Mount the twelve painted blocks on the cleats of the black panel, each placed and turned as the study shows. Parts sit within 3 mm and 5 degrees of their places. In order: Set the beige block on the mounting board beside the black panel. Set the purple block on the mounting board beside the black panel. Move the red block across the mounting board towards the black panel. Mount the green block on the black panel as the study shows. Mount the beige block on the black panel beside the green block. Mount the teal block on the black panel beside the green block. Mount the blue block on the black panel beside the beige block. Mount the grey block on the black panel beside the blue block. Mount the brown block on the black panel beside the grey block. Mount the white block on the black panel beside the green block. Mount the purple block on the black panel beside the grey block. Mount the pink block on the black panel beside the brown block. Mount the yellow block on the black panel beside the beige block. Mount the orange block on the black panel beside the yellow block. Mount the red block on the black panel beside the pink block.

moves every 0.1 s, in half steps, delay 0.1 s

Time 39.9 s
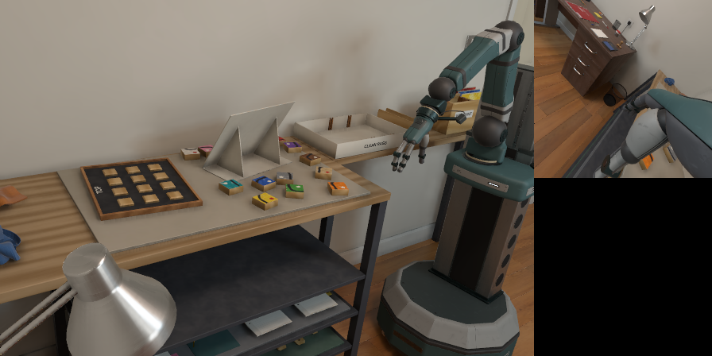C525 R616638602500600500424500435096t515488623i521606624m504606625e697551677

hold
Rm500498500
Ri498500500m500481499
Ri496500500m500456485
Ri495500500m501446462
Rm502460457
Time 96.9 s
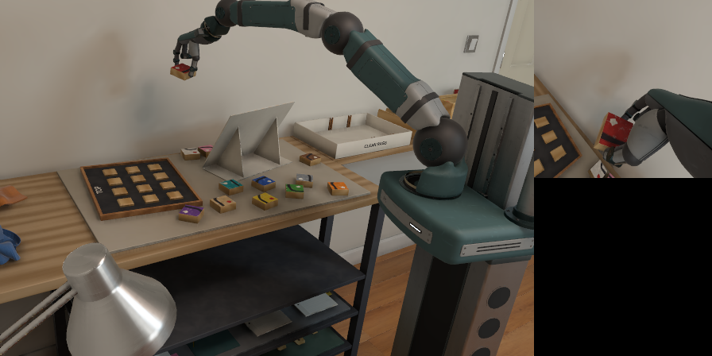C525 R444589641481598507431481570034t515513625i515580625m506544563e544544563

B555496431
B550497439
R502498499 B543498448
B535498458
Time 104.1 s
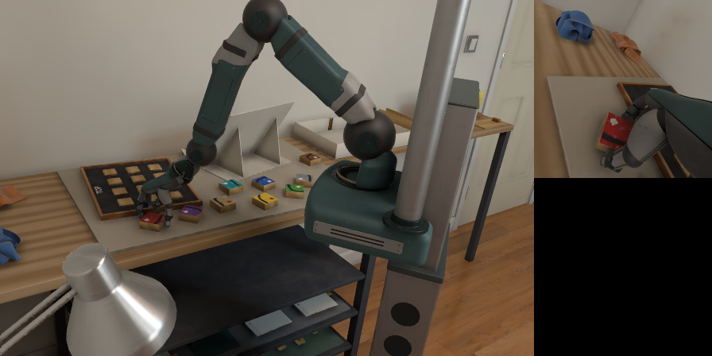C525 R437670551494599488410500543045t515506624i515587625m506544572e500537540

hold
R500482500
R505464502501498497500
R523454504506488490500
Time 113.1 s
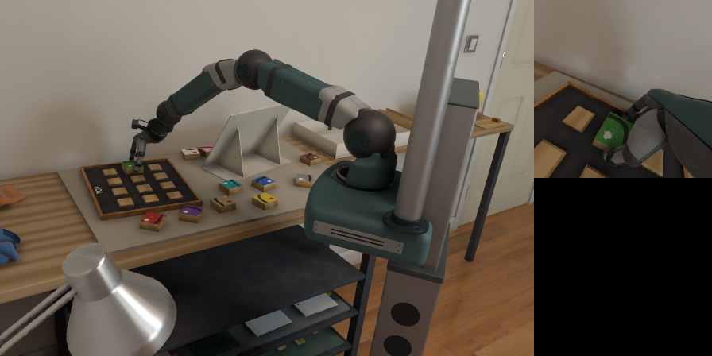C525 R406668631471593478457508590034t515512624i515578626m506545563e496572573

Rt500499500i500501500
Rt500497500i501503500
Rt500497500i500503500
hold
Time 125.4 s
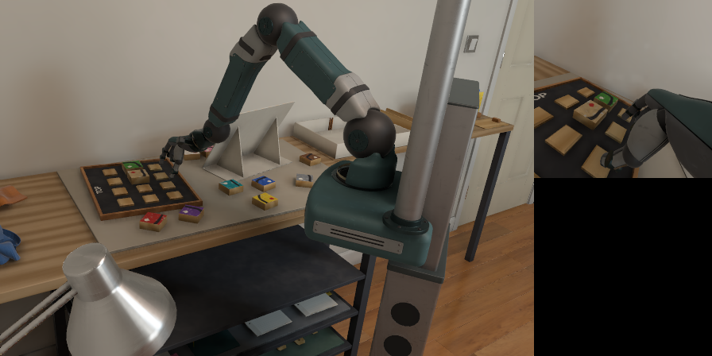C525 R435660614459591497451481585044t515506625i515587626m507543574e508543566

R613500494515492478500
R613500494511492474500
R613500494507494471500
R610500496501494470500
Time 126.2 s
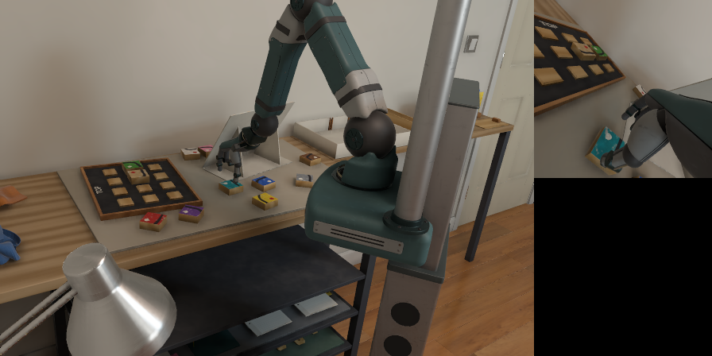C525 R483660611495600505436493577044t515506625i515587626m507543574e526528566

hold
R503500501499500498500
hold
hold
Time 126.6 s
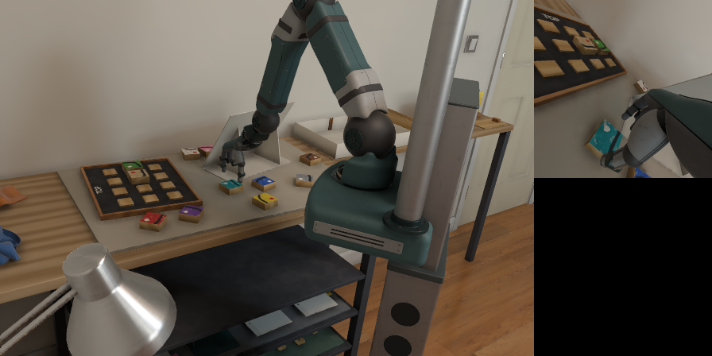C525 R485661612499600503436497577044t515506625i515587626m507543574e528527565

R499516503
R500530504
R499536503
R498532501t500504500i500497500
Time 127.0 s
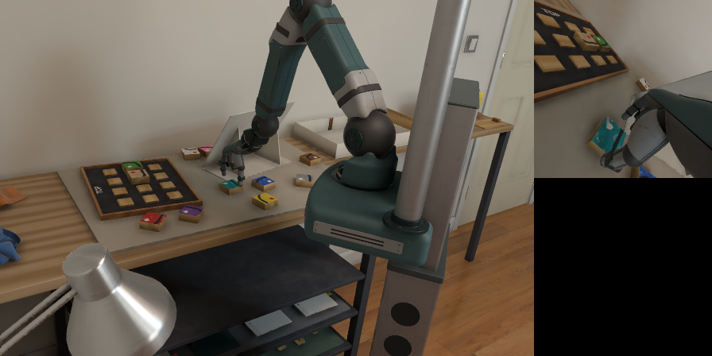C525 R485664612499600503436497577044t515506625i515587626m507543574e526529568

R500524500
R500516500t500504500
Rt500503500i500497500
Rt500503500i500496500
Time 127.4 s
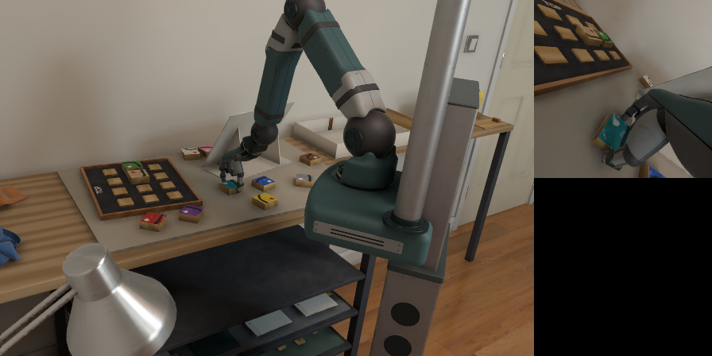C525 R484669612499600503436497577039t515510625i515584626m507543574e523533571

Rt500503500
Rt500503500i500496500
Rt500503500i500495500
Rt501500500i500499500
Rt501504499i501496499m500500499
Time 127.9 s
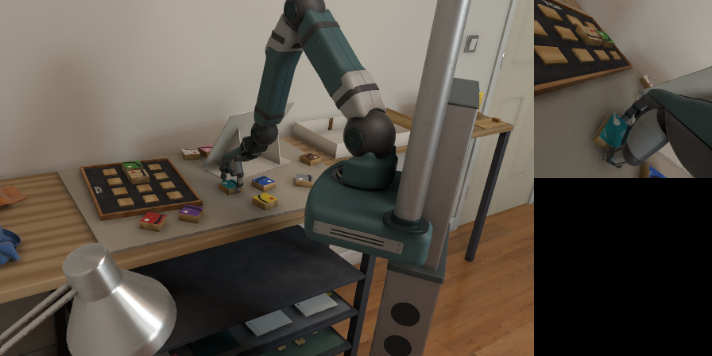C525 R484669612499600503436497577034t515512625i515580626m507543574e523533571

R500498500t501509499i501492499m500500497
R500486500t500511499i501490499
R498472496500494496500m500500497
R491466491501480486500t500512499i501489499m500500497
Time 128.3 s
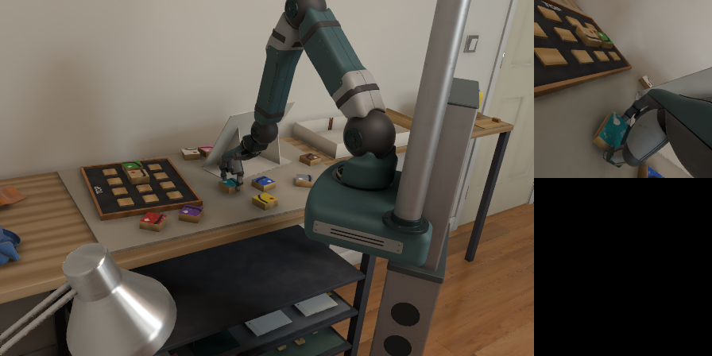C525 R485667612499600503435498576032t515513624i515579625m507543571e524533570

R482468487502466474500m500500497
R471480481500448463500m500500497
R467494477501434456500
R465500478500426454500t501511499m500500497
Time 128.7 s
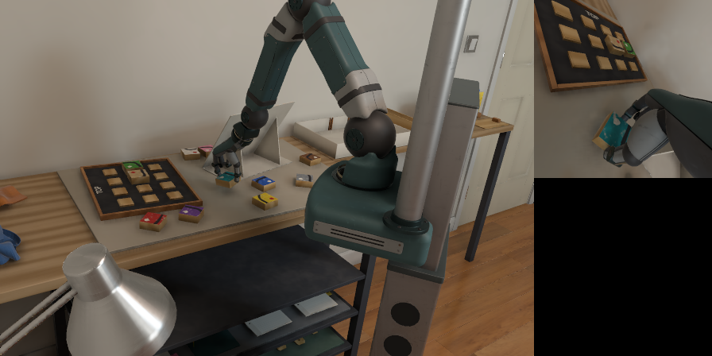C525 R481662609520598507416513553032t515514624i515579625m507543567e525528565

R466502480498424455500
R470502482496422459500
R472502483495424462500m500501498
R474502487492424465500
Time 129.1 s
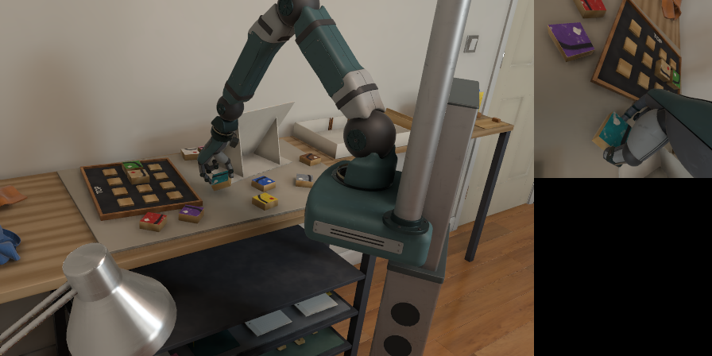C525 R475662606541588524410543500032t515514624i516579625m507543565e519531563

R477504492489424467500
R479504495487424468500
R481504499485424472500
R484502504481426474500
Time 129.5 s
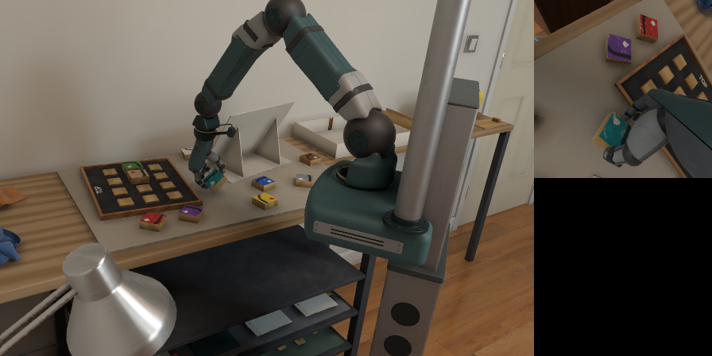C525 R471663605543580541437559450033t515514624i516579625m507544563e512537563

R486502508478428476500
R488502511475430480500
R488502516471430481500
R490500519468434483500
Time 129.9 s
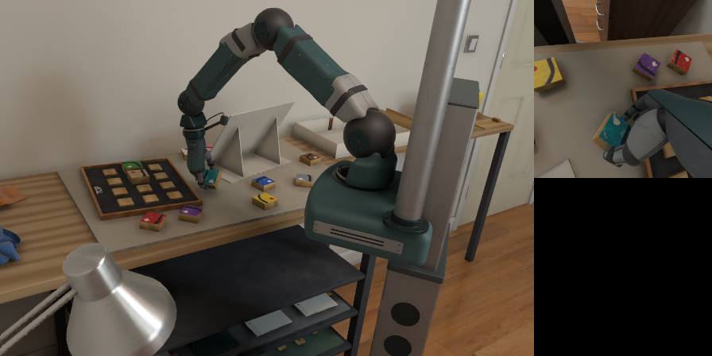C525 R467663607531582548484554418033t515514624i516579626m507544563e506545566

R490500524465436487500
R490500528460438490500
R491502530458442494500
R492504534457446496500
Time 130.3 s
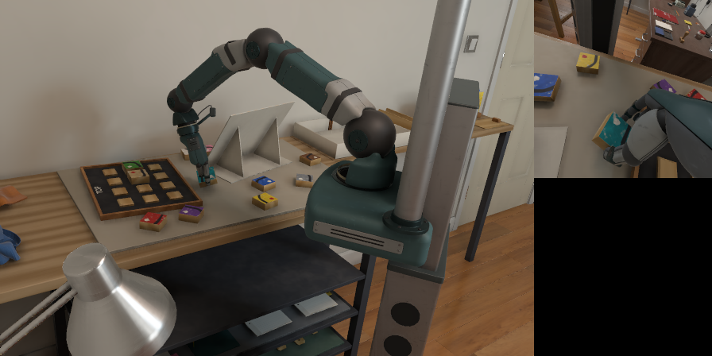C525 R465663612520590538525533409033t515514624i516579626m507544563e501558572

R493508536455450497500
R494518531459460500500
R495528523470470503500
R495526512483484502500
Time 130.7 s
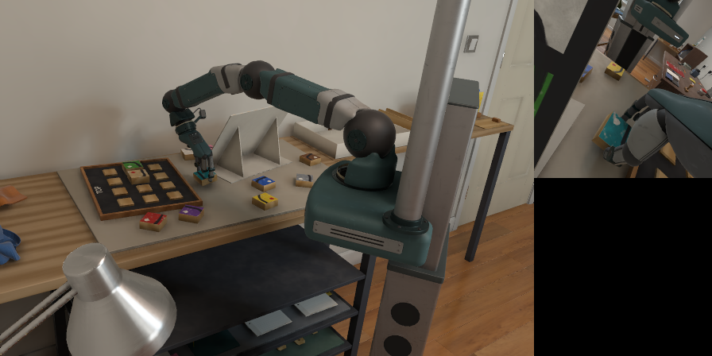C525 R463666619512599510560501420033t515514624i516579626m507544563e499579579

R497518504494494501500t500508499i500492499m500501499
Rt500503500i500497500m500501500
Rt500499500i500501500m500499500
R499500498t500497500i500503500m500499501
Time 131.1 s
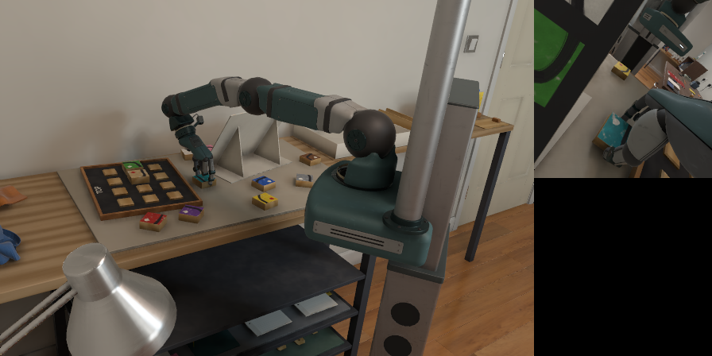C525 R463669620510599505564497423034t515513624i515579625m507545563e499590580

Rt500495500i500505500
Rt500493500i500508500m500499505
Rt500495500i500505500m500500506
Rt500498500m500500506
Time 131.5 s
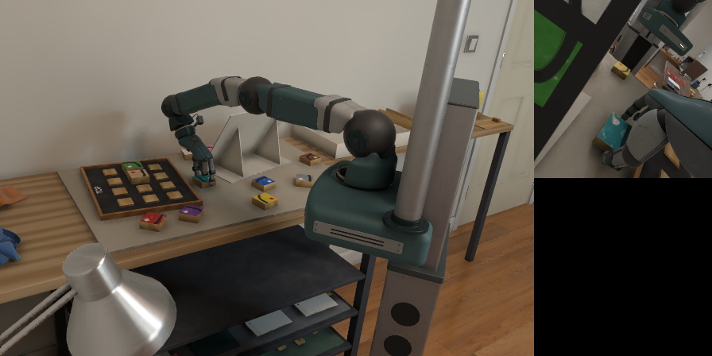C525 R463670620510599506564498423043t515507624i515586626m507543566e499590580

Rm500500506
hold
hold
R500484500m500500501
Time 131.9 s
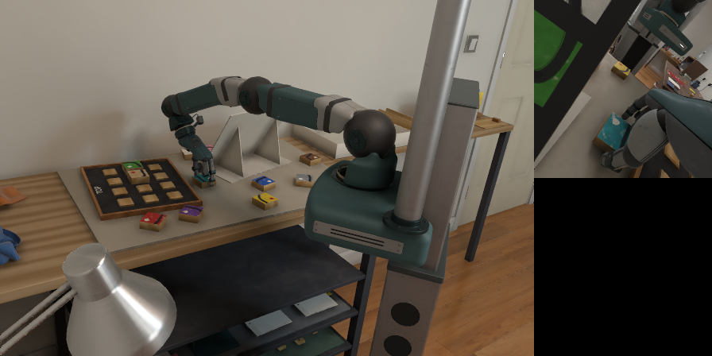C525 R463670620510599506564498423044t515506624i515587626m507543573e499590580

R500466500
R500444500
R502432499504504498500
R502446499514514497500
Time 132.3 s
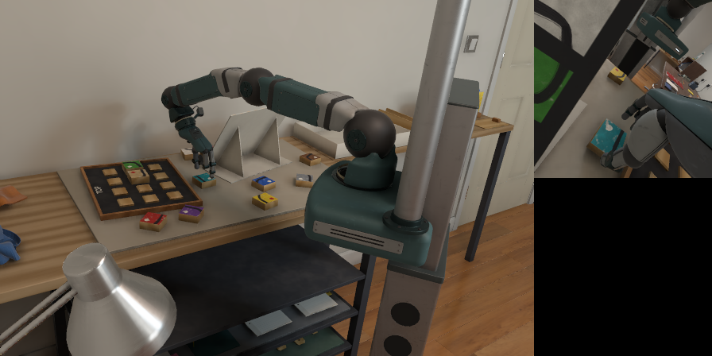C525 R463661620510599506563498423044t515506624i515587626m507543574e499584580

R501470497526526497500
R498488496537540498500
R497498495543552499500
R499504494544558501500
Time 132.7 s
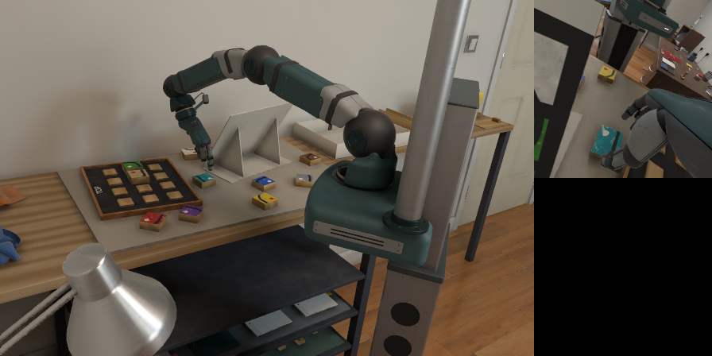C525 R463655620516596524543516411044t515506624i515587626m507543574e501569577

R498504496543562504500
R499504498541564507500
R499504498537566509500
R498504501534568511500
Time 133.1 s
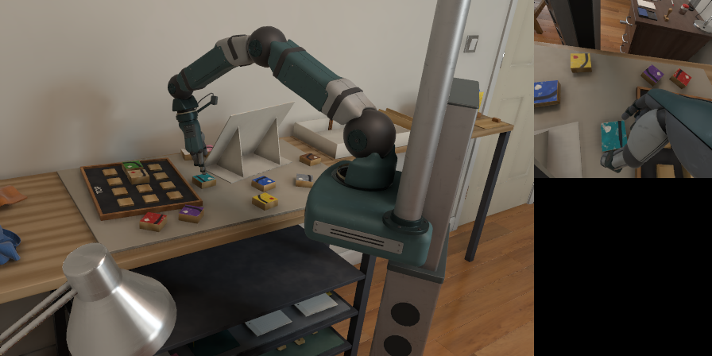C525 R463656619529585543499545411044t515506624i515587626m507543574e503557573

R499504503531570515500
R499504503529572519500
R499502503525572520500
R499502503522572522500
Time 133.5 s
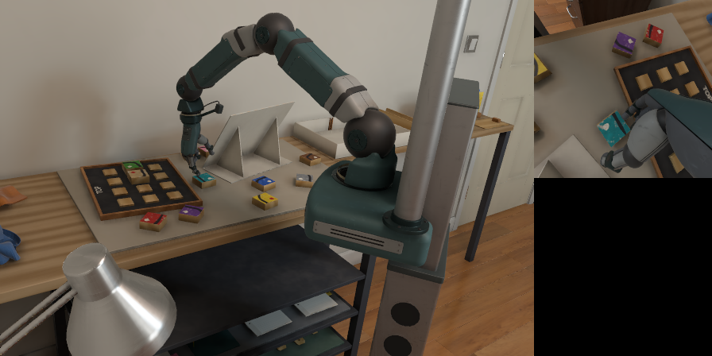C525 R463656619543580542451560437044t515506624i515587626m507543574e507549571

R500502504519574526500
R499500503515574528500
R499500503512574530500
R502502504509574534500
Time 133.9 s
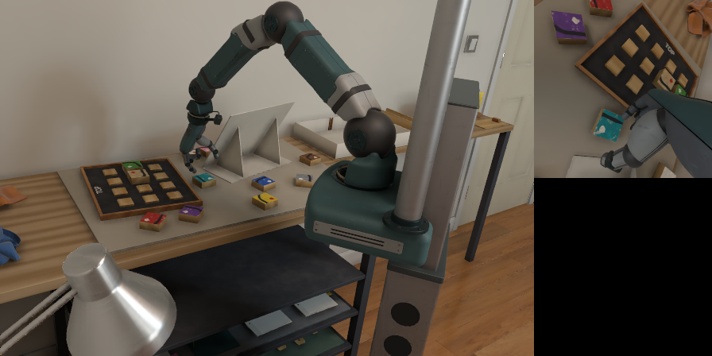C525 R463657620547584528417552482044t515506624i515587626m507543574e511541569

R504500503509572536500
R504500503505570538500
R504500503503570542500
R504502503499570544500
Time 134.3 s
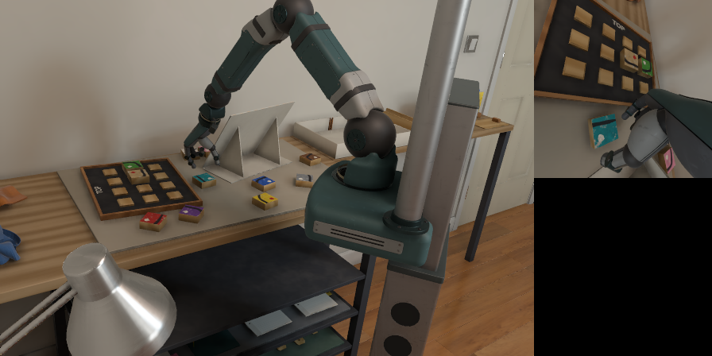C525 R463657620532594510410528533044t515506624i515587626m507543574e516536567

R506504503498566547500
R507514501496556543500
R507524501497544536500
R505532502497528524500
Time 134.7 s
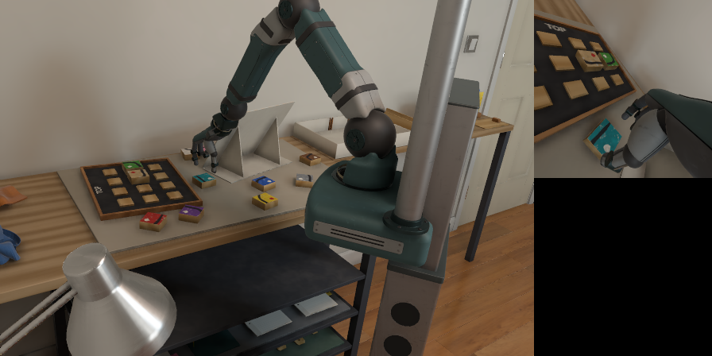C525 R463660620502600499429502571044t515506624i515587626m507543574e519533567

R503532501498514513500
R500518500
R500506500
hold
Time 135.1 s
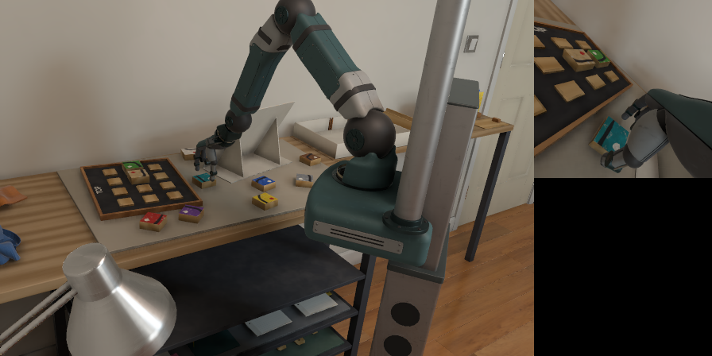C525 R463665620493600498437497577044t515506624i515587626m507543574e518536570

hold
R501512502502498499500
R501522502t500505500i500496500
R498522501
R500518500i500496500
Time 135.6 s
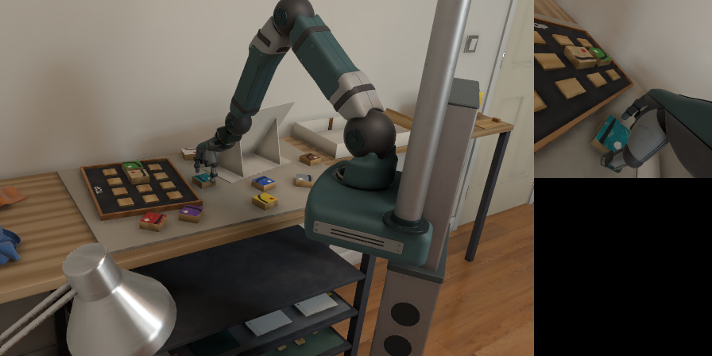C525 R463666620494600499436497577044t515506624i515587626m507543574e517538571

R500510500t500504500i500496500
Rt500504500i500495500
Ri500495500
Rt500499500i500499500
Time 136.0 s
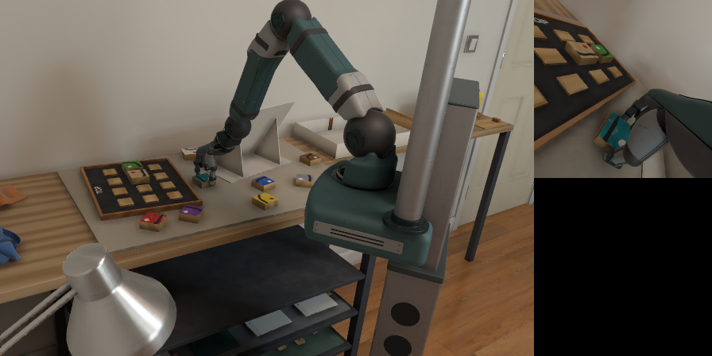C525 R463670620494600499436497577034t515513624i515580626m507543574e516540572

Rt500503500i500496500
Rt501508499i501492499m500500497
Rt501511499i501490499
R500500500496508505500i501491499m500500497
R503500501492518511500t501512499i501489499m500500497
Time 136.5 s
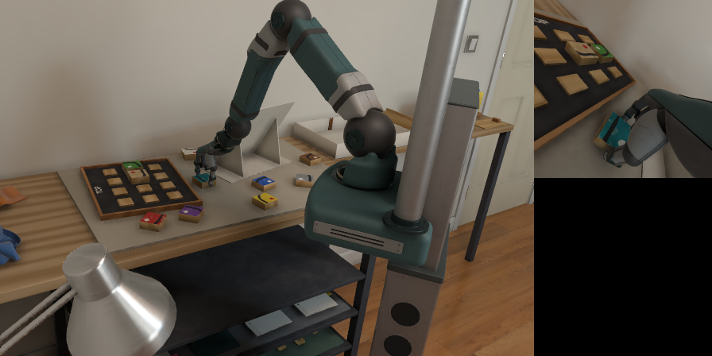C525 R463669620493600499436497577033t515513624i515579625m507543571e516540572

R505502502487532521500m500500497
R507502501483542532500m500500497
R507504501485548538500m500500497
R508504502486546540500
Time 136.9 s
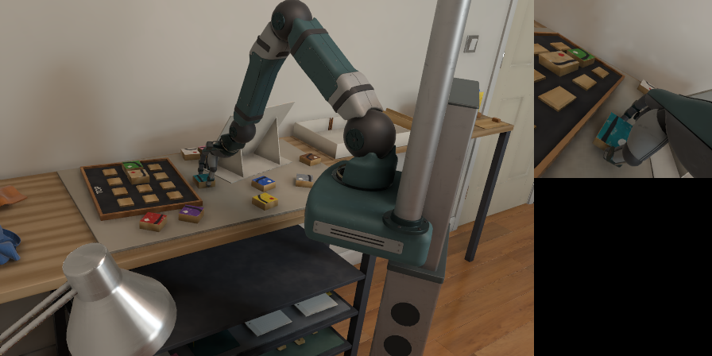C525 R463670620474596493459496591032t515514624i515579626m507543567e516540573

R507504501491534533500m500500497
R506502499495522523500
R500488500498510513500
R493474504m500501499
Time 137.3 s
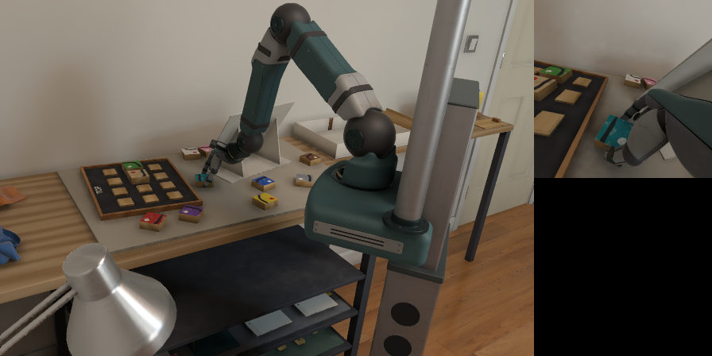C525 R464670620452588494482496598032t515514624i515579626m507543564e516543575

R473466513501494497500
R450466521503490494500
R424474533504486491500
R404482542503482489500
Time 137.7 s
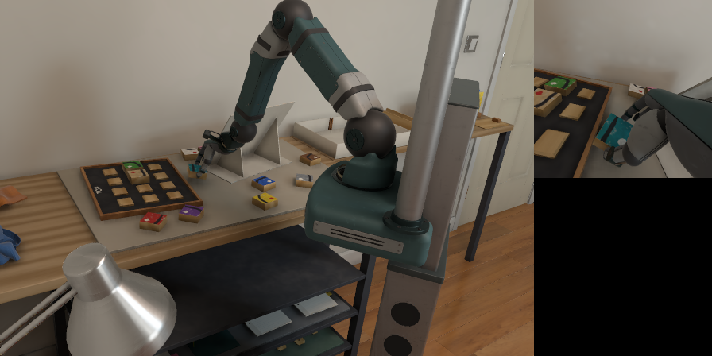C525 R456663624454589493477495597033t515514624i515579626m507544563e517540572

R394486545504480486500
R397486545505482488500
R401488543504482491500
R409490539504484491500
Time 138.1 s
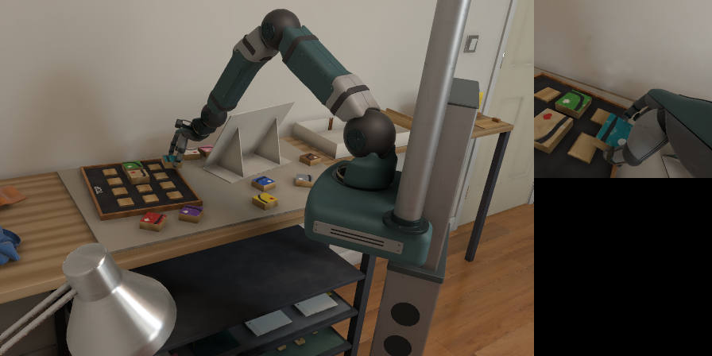C525 R437660632463592490465496593033t515514624i515579626m507544563e510546573

R433494528503488494500
R460496518503494496500
R482498510
R495500503
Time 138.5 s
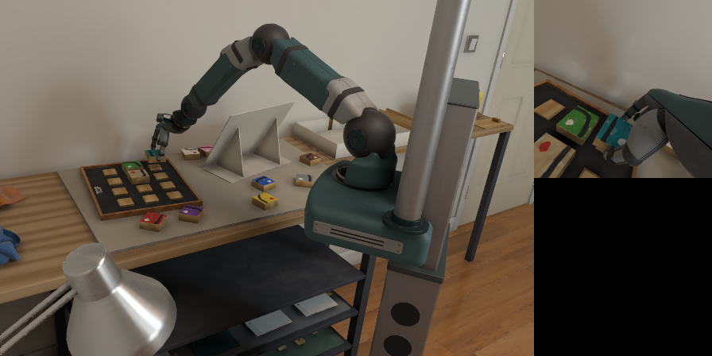C525 R422659638469595489456496590033t515514624i515579626m507544563e505555574

hold
hold
R500516500501500502500
R501530502
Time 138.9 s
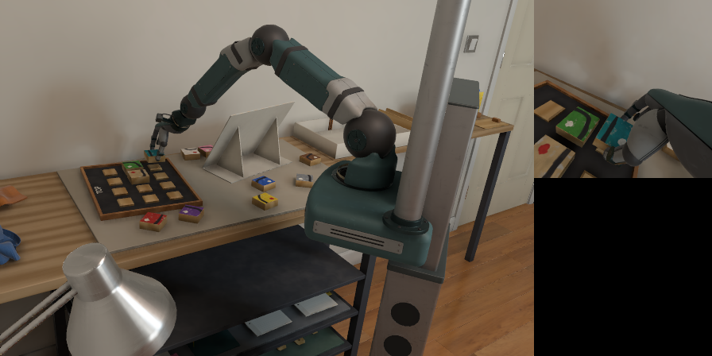C525 R422659638469594489456496590033t515514624i515579626m507544563e505556574

R501530502
R500522500
R500514500
R500510500
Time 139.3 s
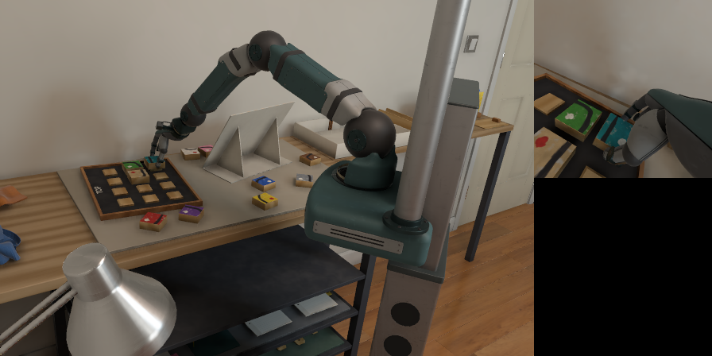C525 R421665638469594490456495590033t515514624i515579626m507544563e504560575

R500510500
R500508500
R500504500
R500502500t500509499i500492499m500501499
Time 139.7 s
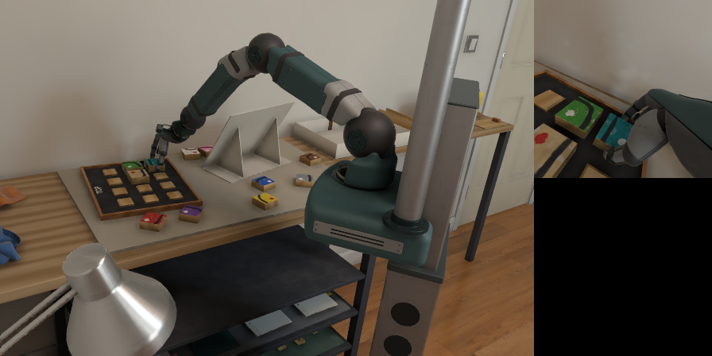C525 R421667638469594490456495590033t515514624i515579626m507544563e503561576

Rt500503500i500497500m500500499
Rt500499500i500501500m500499500
Rt500497500i500503500m500499501
Rt500497500i500503500
hold
Rm500500503
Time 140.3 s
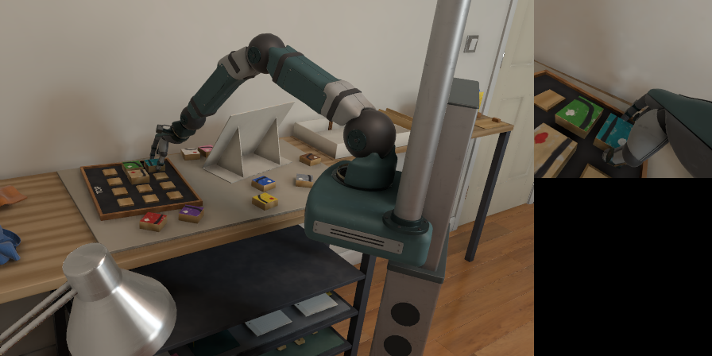C525 R421667638469594490456495590037t515511624i515582626m507544564e503562576

Ri500501500m500500506
Rm500500506
Rm500500506
Rm500500505
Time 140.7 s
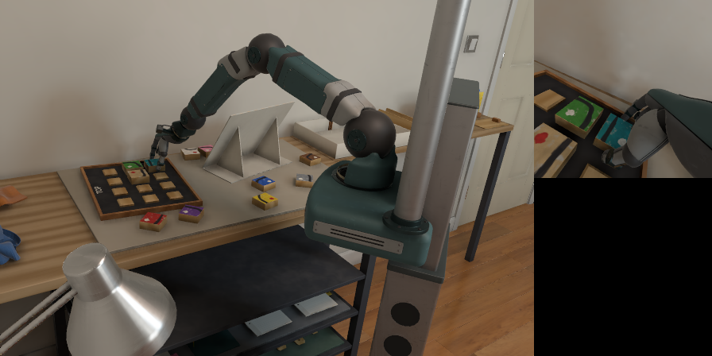C525 R421667638469594490456495590038t515510624i515583626m507544570e503562576

R500498500
R500486500
R502474499503500501500t500496500i500504500
R515470490509496504500
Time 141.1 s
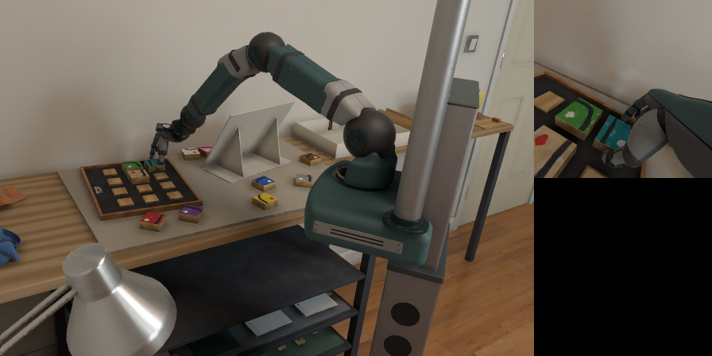C525 R421665639468594490456495590039t515510624i515583626m507544574e503561576

R532474475516494507500t500497500
R559486458522490506500
R582496446527486503500
R594500443529484498500
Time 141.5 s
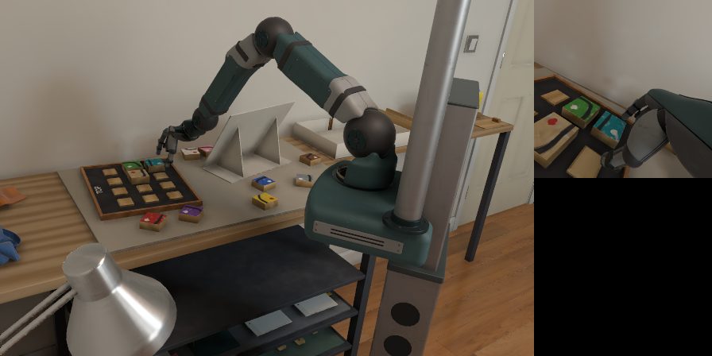C525 R431661632465593501451481585044t515506624i515587626m507544574e507551573

R600502445528486493500
R604502452526488490500
R603502459522490486500
R603502468517492481500
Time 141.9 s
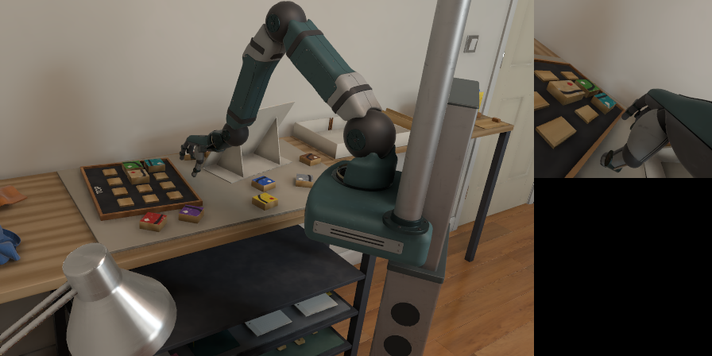C525 R450661623467593515443468576044t515506624i515587626m507544574e513541570

R606502476514494476500
R607502487510496472500
R609502495503498469500
R611502503497498465500
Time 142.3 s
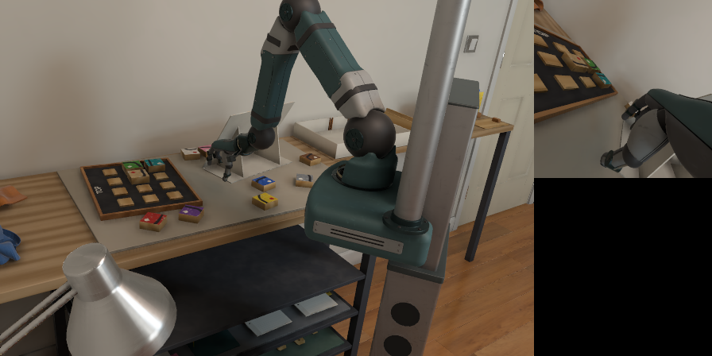C525 R476661618484595525434471569044t515506624i515587626m507544574e521535570

R611500510494500464500
R606500519488502466500
R600500524483502466500
R577500524482502471500
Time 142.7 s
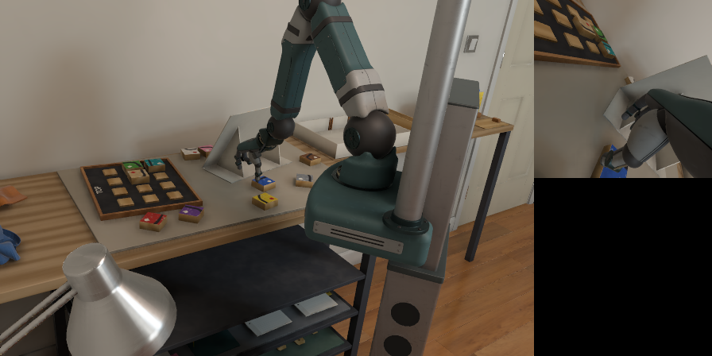C525 R500661620508598519429492570044t515506624i515587626m507544574e532528570

R552500519481502478500
R527500512489500488500
R510498506495500496500
hold
